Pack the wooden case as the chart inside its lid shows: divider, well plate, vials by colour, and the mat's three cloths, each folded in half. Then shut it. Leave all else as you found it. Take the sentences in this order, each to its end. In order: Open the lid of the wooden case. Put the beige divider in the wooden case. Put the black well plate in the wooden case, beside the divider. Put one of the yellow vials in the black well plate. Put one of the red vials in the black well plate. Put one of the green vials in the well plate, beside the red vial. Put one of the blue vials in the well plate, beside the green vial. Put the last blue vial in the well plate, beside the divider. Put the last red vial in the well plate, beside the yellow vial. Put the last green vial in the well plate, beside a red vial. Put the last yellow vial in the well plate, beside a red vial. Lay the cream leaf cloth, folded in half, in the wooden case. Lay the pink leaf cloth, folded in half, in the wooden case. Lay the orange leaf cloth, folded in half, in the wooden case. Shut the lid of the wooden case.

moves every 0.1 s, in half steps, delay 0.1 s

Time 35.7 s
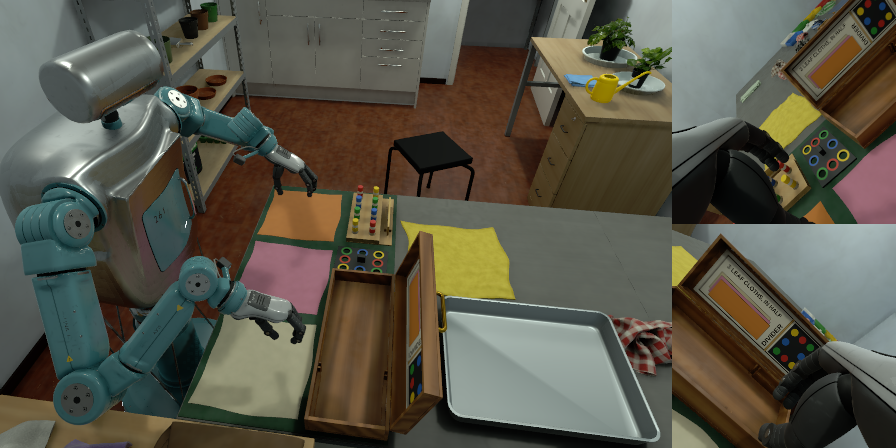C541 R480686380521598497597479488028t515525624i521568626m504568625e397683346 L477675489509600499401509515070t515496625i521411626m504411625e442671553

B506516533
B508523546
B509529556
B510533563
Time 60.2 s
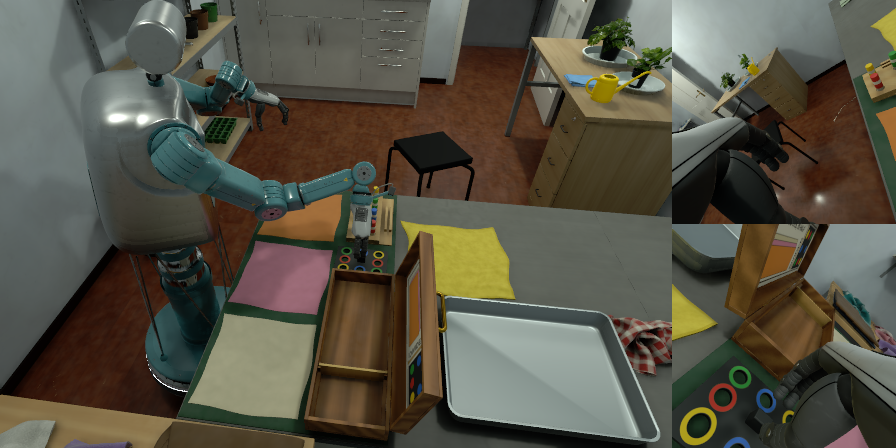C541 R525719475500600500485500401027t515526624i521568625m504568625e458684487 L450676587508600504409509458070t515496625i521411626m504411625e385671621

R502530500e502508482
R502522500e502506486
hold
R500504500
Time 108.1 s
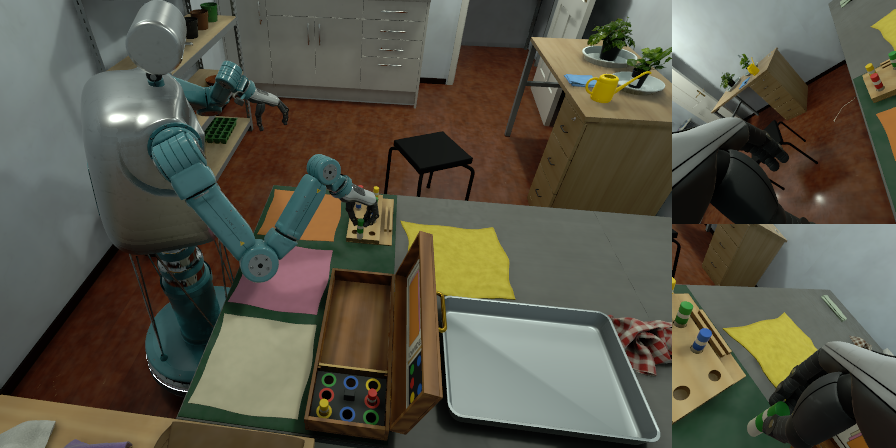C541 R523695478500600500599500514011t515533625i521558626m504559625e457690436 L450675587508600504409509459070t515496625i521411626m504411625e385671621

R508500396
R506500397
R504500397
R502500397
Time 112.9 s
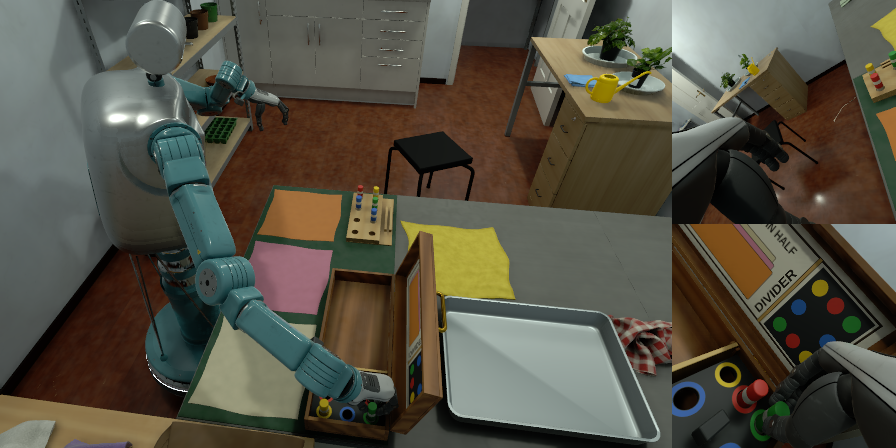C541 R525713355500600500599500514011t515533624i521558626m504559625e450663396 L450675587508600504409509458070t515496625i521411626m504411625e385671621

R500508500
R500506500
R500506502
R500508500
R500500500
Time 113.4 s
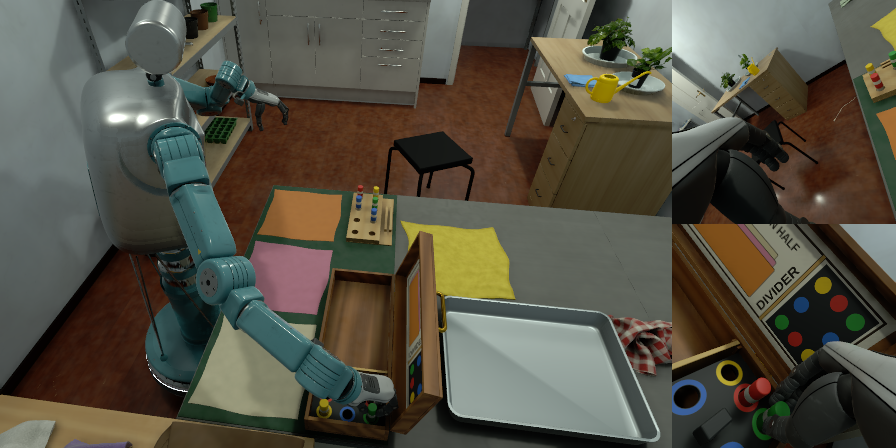C541 R526715355501600500599500514011t515533624i521558626m504559625e450663396 L450675587508600504409509458070t515496625i521411626m504411625e385671621

hold
hold
hold
hold
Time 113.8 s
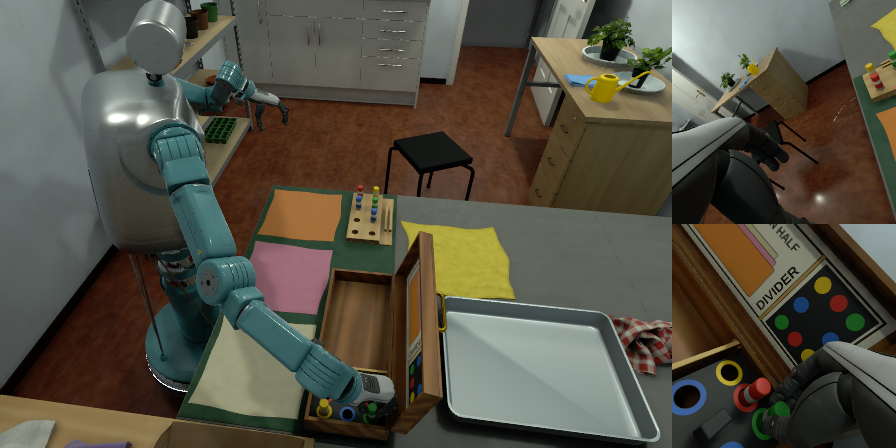C541 R526714355500600500599500514011t515533624i521558626m504559625e450663396 L450676587508600504409509458070t515496625i521411626m504411625e385671621

hold
Rt503512497i499491497m500497499
Rt501505499i500496499m500499500
Rt500499500i500501500m500501500
R498502500t500499500i500501500
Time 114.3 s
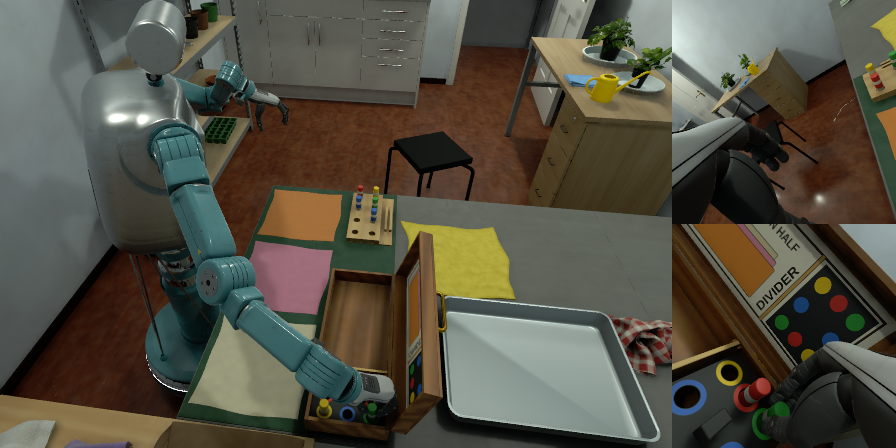C541 R526714355500600500599500514012t515532625i521559626m504559625e450663396 L450675587508600504409509458070t515496625i521411626m504411625e385671621

Rt500499500i500502500m500502500
Rt500498500i500502500m500503500
Rt500495500i500506500m500506500
Rt500493499i500509499m500508500
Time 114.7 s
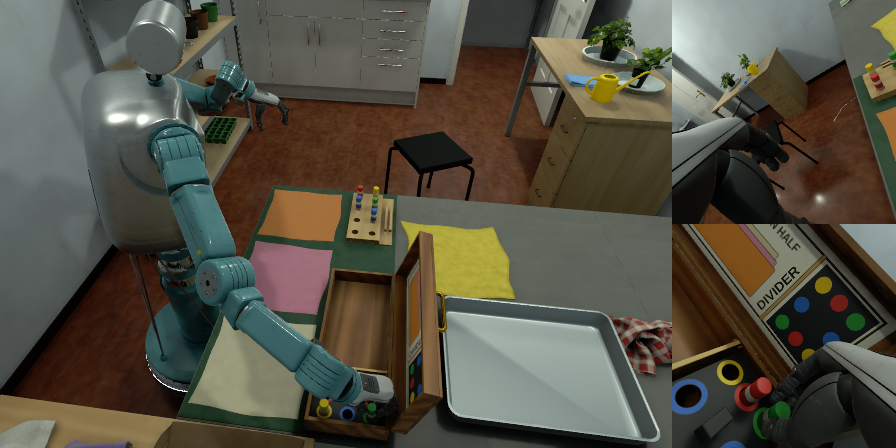C541 R525715355500600500599500514017t515530625i521561626m504562625e450664396 L450675587508600504409509458070t515496625i521411626m504411625e385671621

Rt500496499i500507499m500505500
Ri500503499
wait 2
R500498500
hold
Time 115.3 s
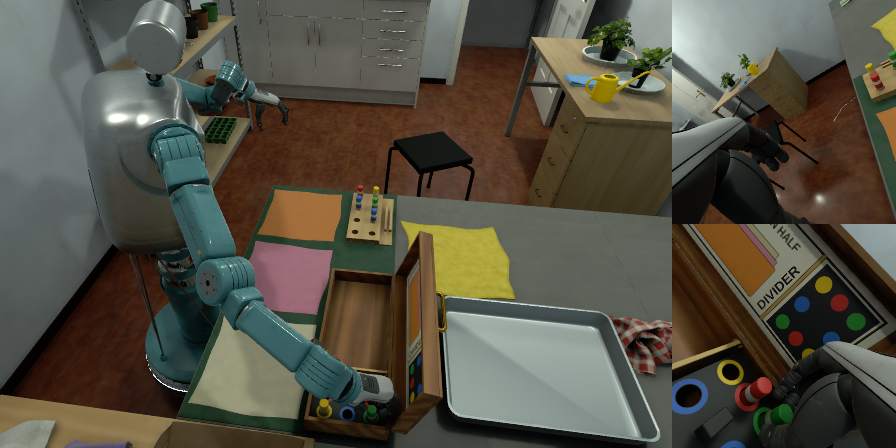C541 R525715355500600500599500514028t515525624i521568625m504568625e450664396 L450675587508600504409509458070t515496625i521411626m504411625e385671621

hold
hold
R502476500
R500452504
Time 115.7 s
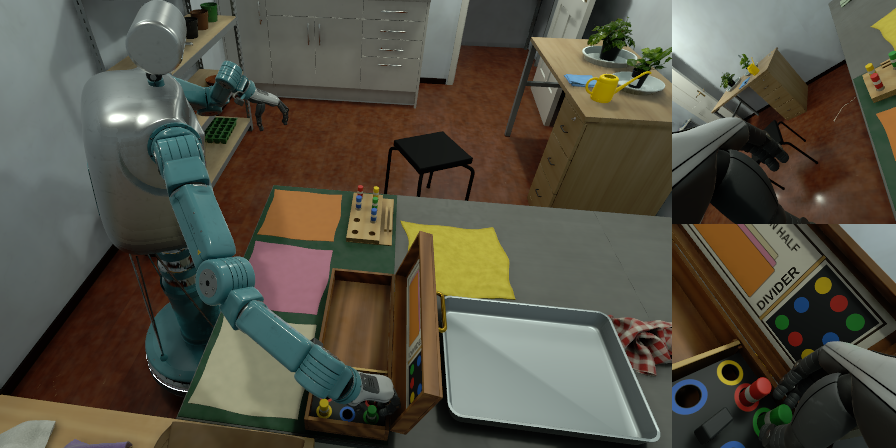C541 R525714355500600500599500514028t515525624i521568625m504568625e450664396 L450676587508600504409509458070t515496625i521411626m504411625e385671621

R485450528
R466462554
R462476575
R472486590500502502500
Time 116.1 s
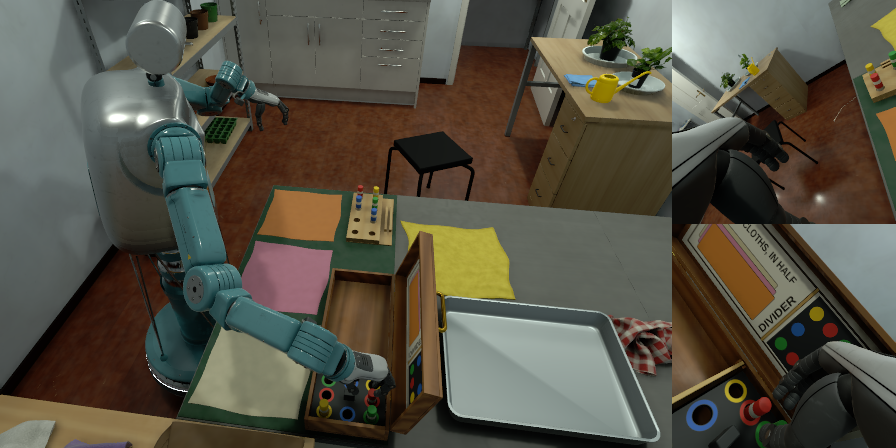C541 R521704363500600499599500514028t515525624i521568625m504568625e442669396 L450675587508600504409509458070t515496625i521411626m504411625e385671621

R487492600
R498496605
R504498604
R506498604
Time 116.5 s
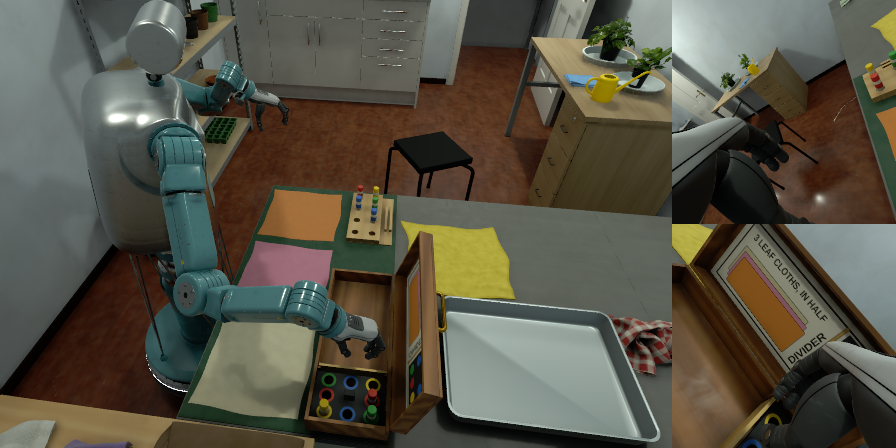C541 R518703383500600499599501513028t515525624i521568625m504568625e434679401 L450675587508600504409509458070t515496625i521411626m504411625e386671621

R510498604
R510498604
R510498604
R510498604
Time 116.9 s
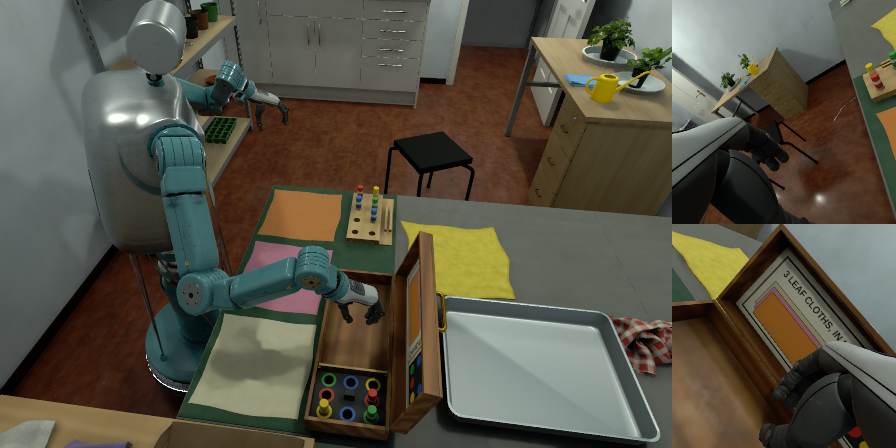C541 R520702405499600499599501513028t515525624i521568625m504568625e433684406 L450675587508600504409509458070t515496625i521411626m504411625e386671621

R510498604
R510500602e522518534
R512500601
R514498601
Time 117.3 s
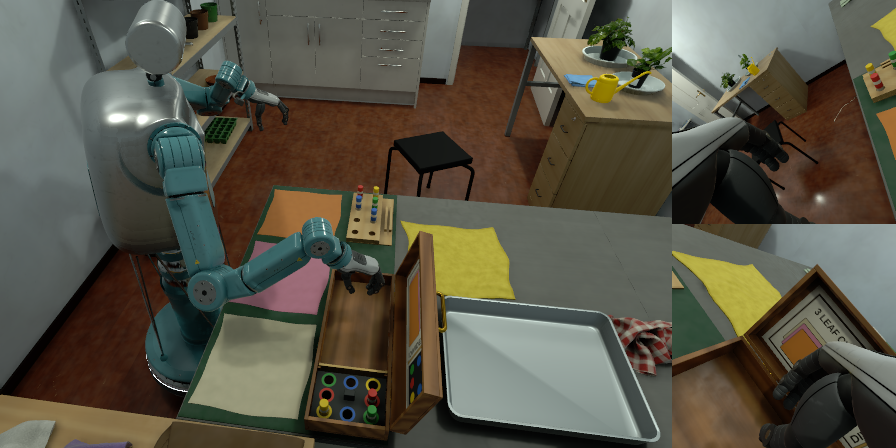C541 R522702427499600499599501513028t515525624i521568625m504568625e436688412 L450675587508600504409509458070t515496625i521411626m504411625e386671621

R514498603
R512500603
R514500601
R514500601
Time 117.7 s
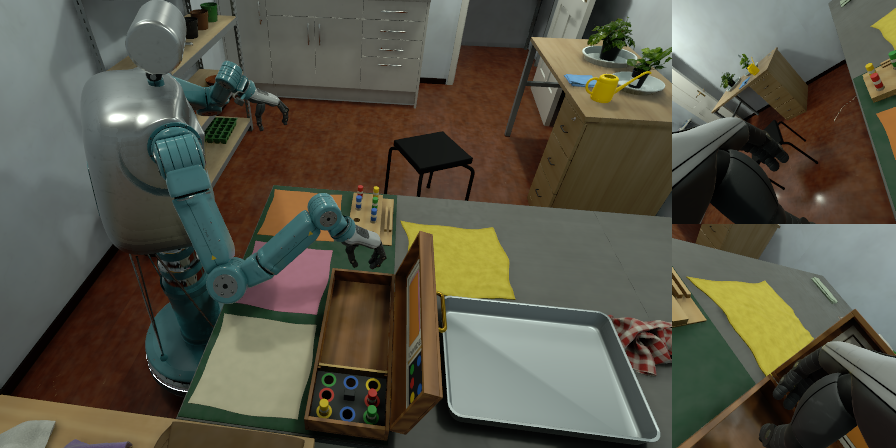C541 R525702449499600499599501513028t515525624i521568625m504568625e443690420 L450676587508600504409509458070t515496625i521411626m504411625e385671621

R518500601
R519500600
R519502600
R519502600
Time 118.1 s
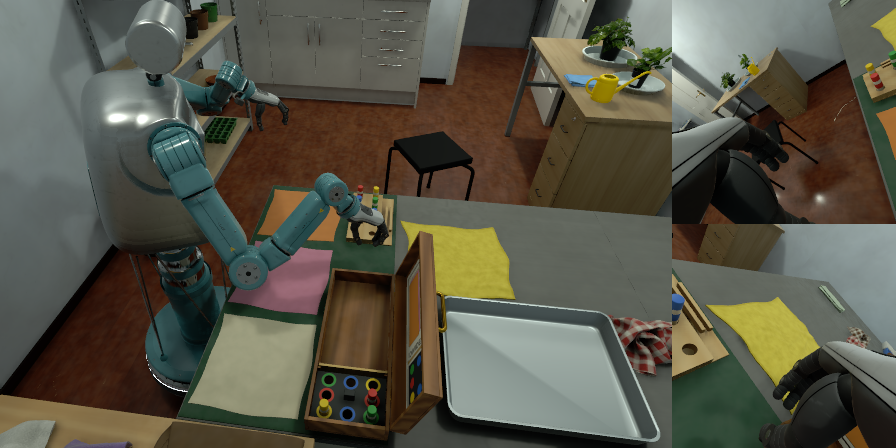C541 R528702471499600499599501513028t515525624i521568625m504568625e452691431 L450675587508600504409509458070t515496625i521411626m504411625e385671621

R521502600
R521502600
R519504600
R518506601
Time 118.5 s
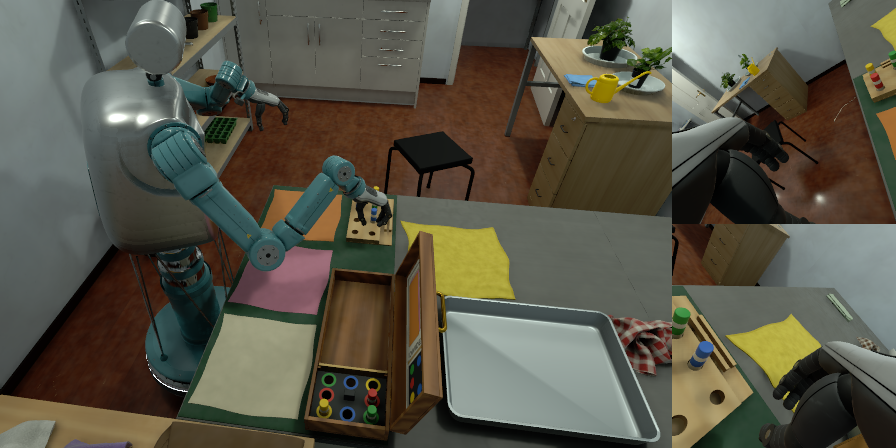C541 R533703492499600499599501513028t515525624i521568625m504568625e460690446 L450675587508600504409509458070t515496625i521411626m504411625e385671621

R518512601502500498500
R515520597
R511526579e514486539
R506526554e512488519
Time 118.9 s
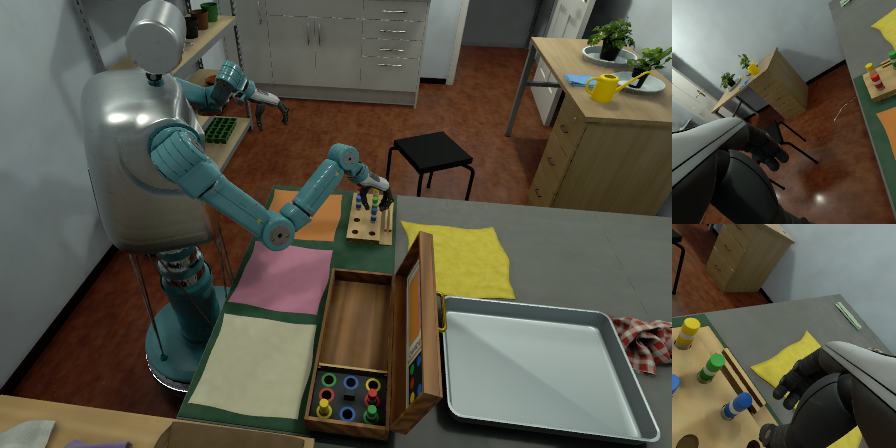C541 R536706513500600500599500513028t515525624i521568625m504568625e464688462 L450676587508600504409509458070t515496625i521411626m504411625e385671621

R503518528
R501508512
hold
hold
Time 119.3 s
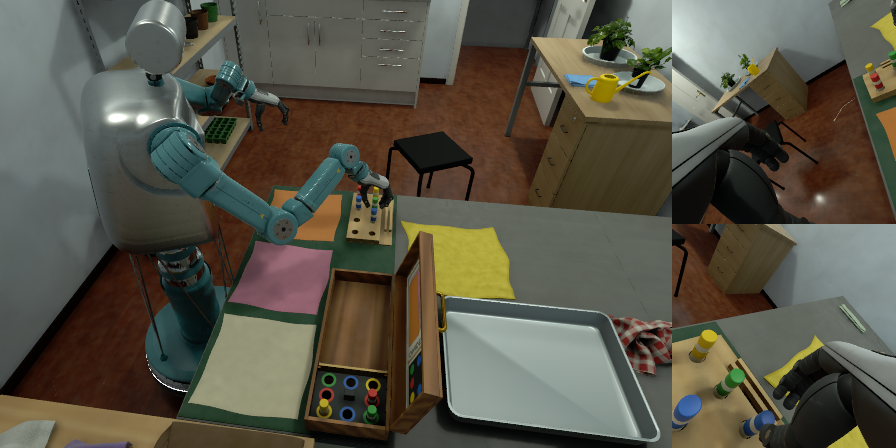C541 R537709518500600500599500513028t515525624i521568625m504568625e466686465 L450675587508600504409509458070t515496625i521411626m504411625e385671621

hold
hold
R500500498
hold
R500500498
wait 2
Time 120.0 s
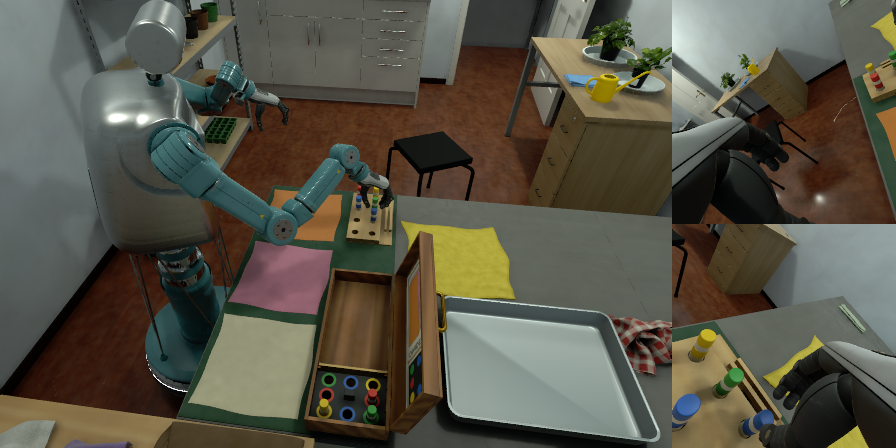C541 R537709518500600500599500513028t515525624i521568625m504568625e465686464 L450676587508600504409509458070t515496625i521411626m504411625e385671621

R498508500
R496518500500498500500
R496524502
R498526500
R498524500
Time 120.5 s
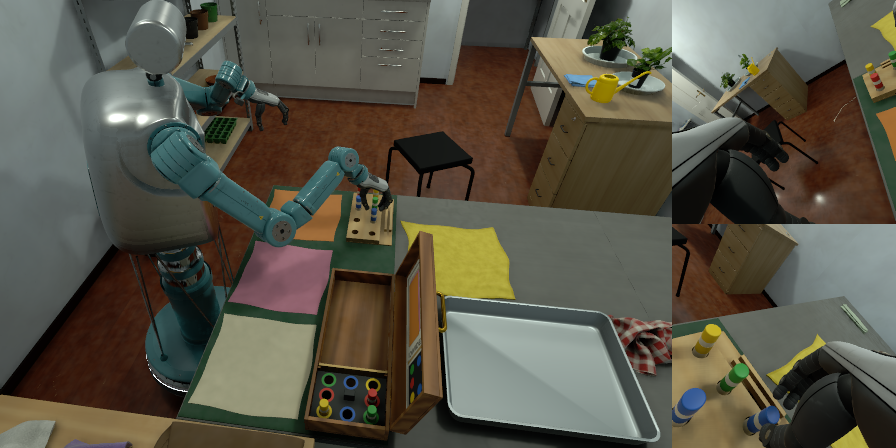C541 R536712518500600500599500514028t515525624i521568625m504568625e464687464 L450675587508600504409509458070t515496625i521411626m504411625e385671621

R500518500
hold
hold
hold
